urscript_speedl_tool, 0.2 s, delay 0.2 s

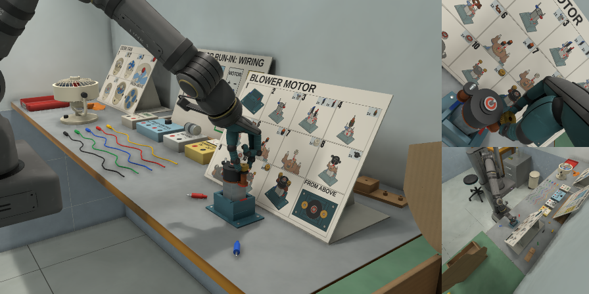R 44 289 790, 0 100 0, 83 0 56, 7, tips 12 26 105, 13 53 106, 6 37 61. Base. Camera 411, 0 30 95, 100 1 0

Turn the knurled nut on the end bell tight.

speedl(in_tool([0.000, 0.000, 0.000, 0.00, 0.00, 0.00]), a=5)
rq_move(211)
set_thumb([-0.022, -0.004, -0.001])
set_index([0.013, 0.005, 0.001])
set_middle([0.000, 0.000, 0.000])
set_base([0.000, 0.000, 0.00])
